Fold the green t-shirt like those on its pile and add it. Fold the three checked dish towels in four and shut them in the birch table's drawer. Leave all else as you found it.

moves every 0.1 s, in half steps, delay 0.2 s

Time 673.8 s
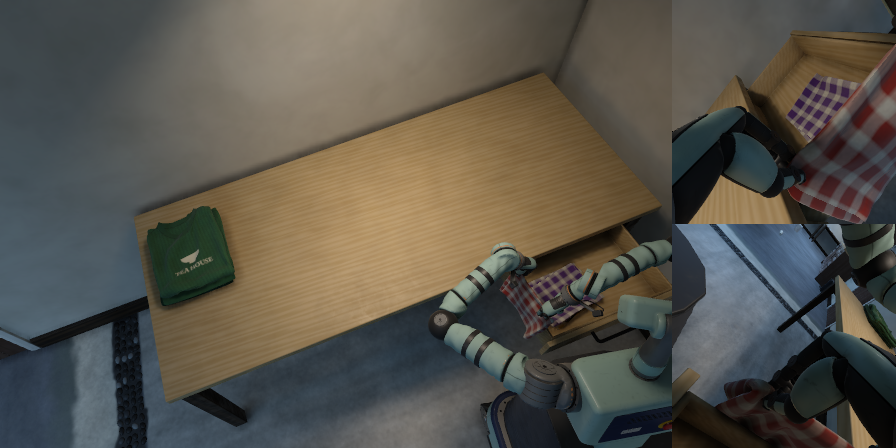C559 R642889378499600499403499475000t511524604i517535603m504536604e734839409 L632889417502600500405501470001t512475604i518462604m504462605e557856363

R538520512 L538518512500500503500
R537522511499500501500 L537520511499500504500
R537522511 L537520511500500506500
R537522511500500503500 L537522511
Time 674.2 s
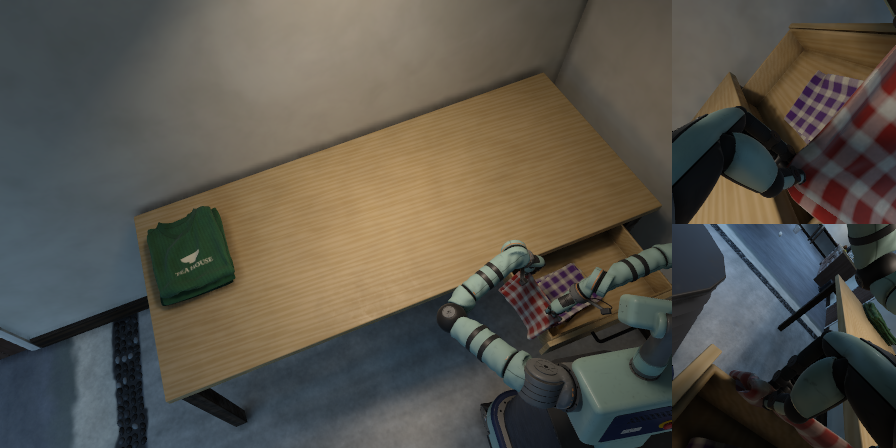C559 R651894382497600499403497474000t511524604i517535603m504536604e744843407 L641894421498600499405498470001t512475604i518462604m504462605e564859369

R537522511 L537520511500500503500
R537522511 L537520511499500504500
R537520511500500500500 L535520512500500506500
R534520511500500503500 L534520511
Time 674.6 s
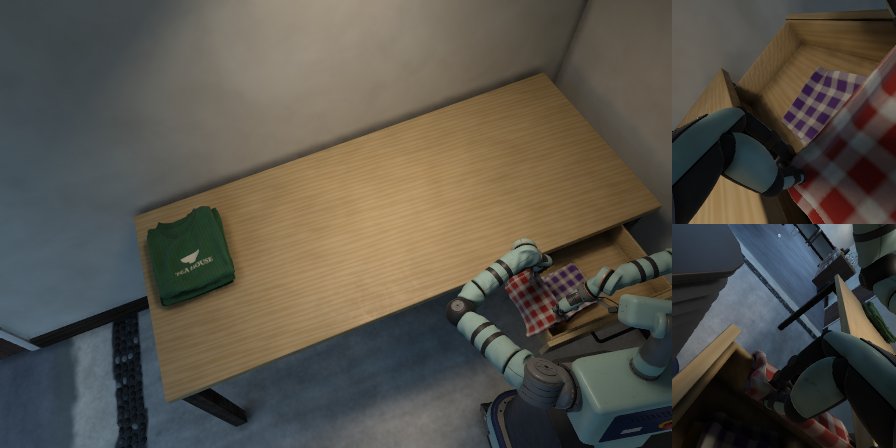C559 R659900385495600499403495474000t511524604i517535603m504536604e754846403 L649899424495600498405495470001t512475604i518462604m504462605e571861374

R534520511 L534518511500500503500
R533520510499502501500 L534520511499500504500
R534520511499500501500 L534520511500500506500
R535520510500500503500 L534518511500500506500
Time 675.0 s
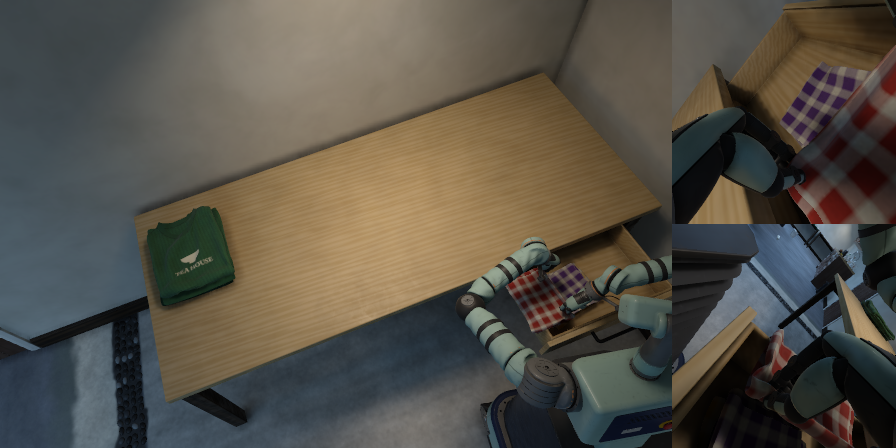C559 R666905387493600498403493475000t511524604i517535603m504536604e762848399 L656905426492600497405491470001t512475604i518462604m504462605e580863378

R534518508 L534518508499500504500
R533518510499500501500 L533518510499500504500
R530518510499500501500 L530518510
R528518508500500503500 L530516510501500504500
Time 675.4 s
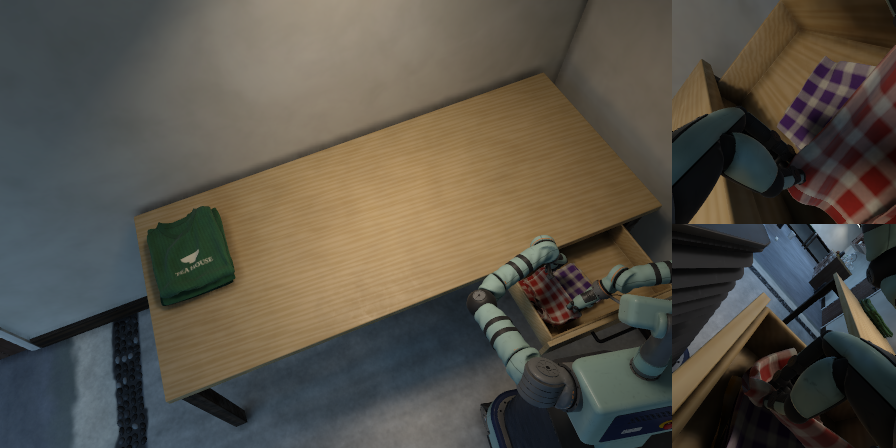C559 R675910391491600497404491475000t511524604i517535603m504536604e769849394 L665910429488599496405487470001t512475604i518462604m504462605e589864381

R527516507 L528514508500500506500
R527516507 L527514507
R523514505500500500500 L523514505500500503500
R520514506 L520514506
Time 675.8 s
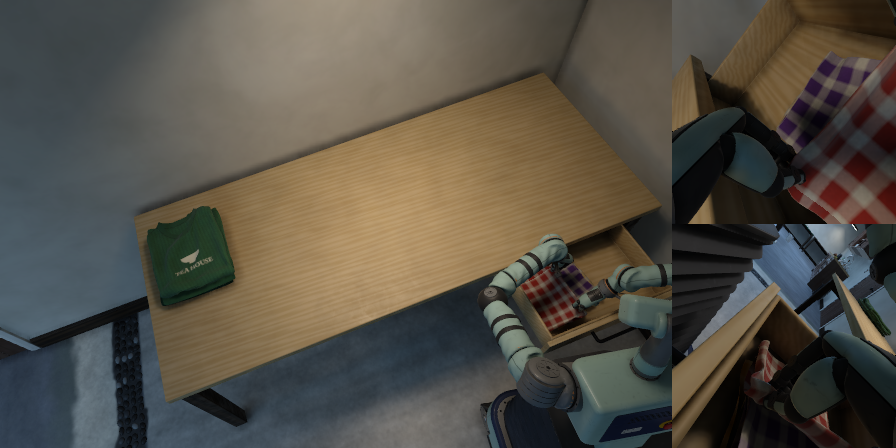C559 R680914392490599497404490475000t511524604i517535603m504536604e774849390 L670914431485599495406484470001t512475604i518462604m504462605e597864383

R520514506500500503500 L520514506500500503500
R518514504 L518512504
R517512506 L518510504500498503500
R516510504 L516510504
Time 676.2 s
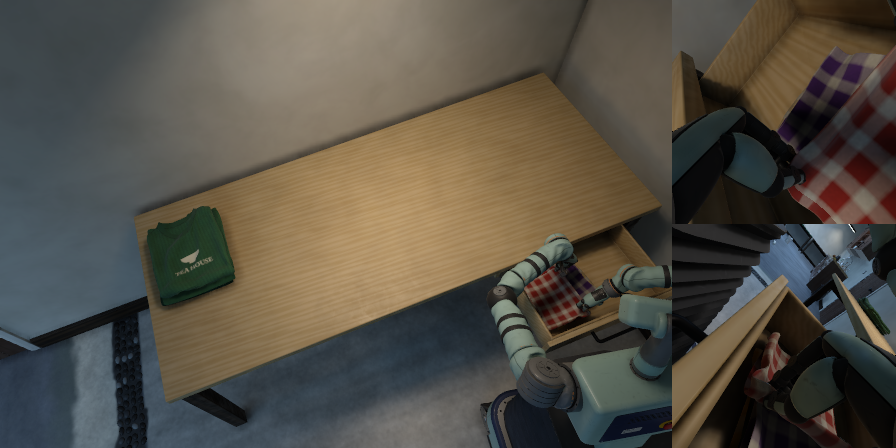C559 R685918394488599497404488475000t511524604i517535603m504536604e777851387 L675918433482598494406482470001t512475604i518462604m504462605e604865384

hold
R501500499
hold
hold
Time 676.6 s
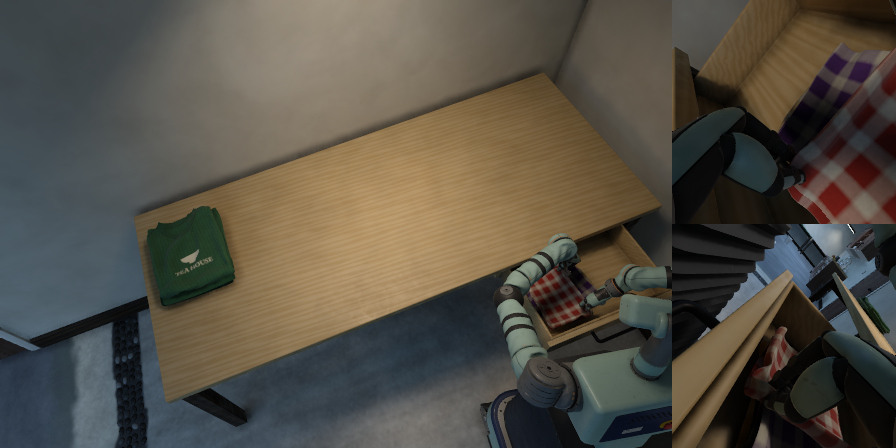C559 R687919395488599497404488475000t511524604i517535603m504536604e778851386 L677919434482598494407481470001t512475604i518462604m504462605e608865384

hold
hold
R503498500 L503502500
R507502501 L509508503
R510504501 L511508503
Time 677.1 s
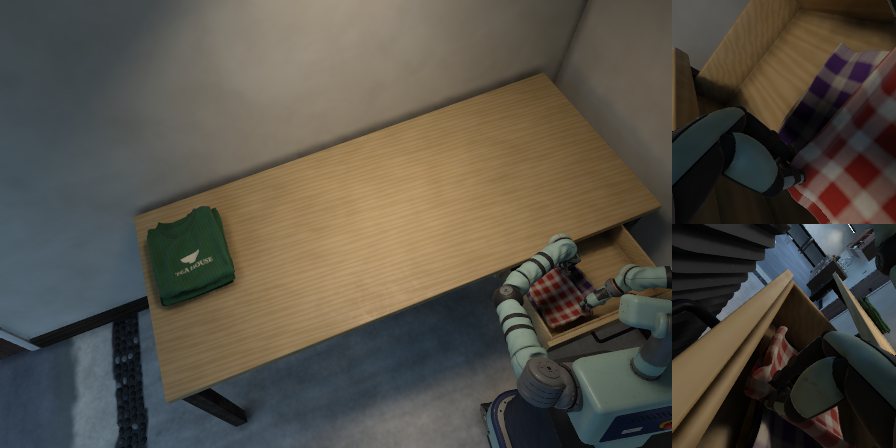C559 R688920395489599497404488475000t511524604i517535603m504536604e779851386 L678920434482598494407481470001t512475604i518462604m504462605e608865384

R510504501 L510506501
R510504501 L509506503
R510504501 L509508503
R511504503 L510508501
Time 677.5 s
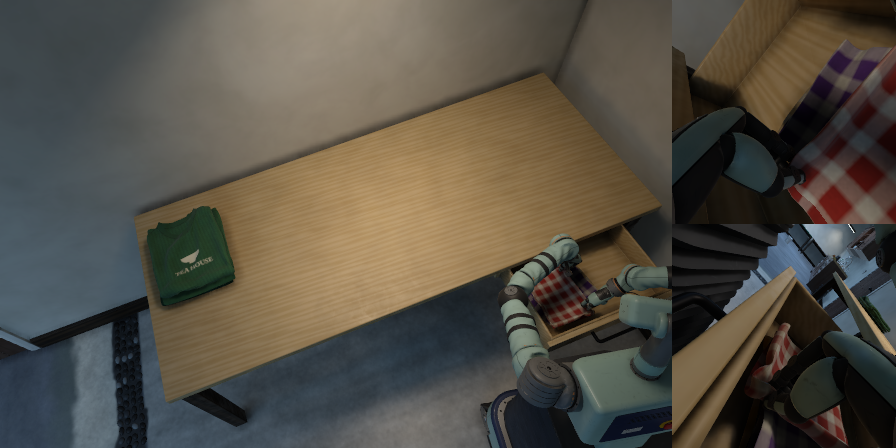C559 R690921396488599497404488475000t511524604i517535603m504536604e780851385 L680922435482598494407481470001t512475604i518462604m504462605e612866383

R509502503 L509506503
R504500501 L504502501
hold
hold
